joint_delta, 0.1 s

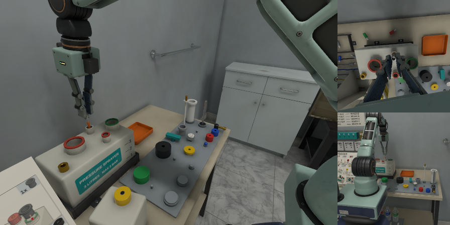R joints -2 42 6 65 -4 67 -3, 672 57 992, 13 2 -99, 18 -98 0, 13. Torso joints 313. Base. Camera 224 315 1232, 44 -76 -47, -86 -51 3

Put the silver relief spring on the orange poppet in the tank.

R500502500502500497500497 B500500500
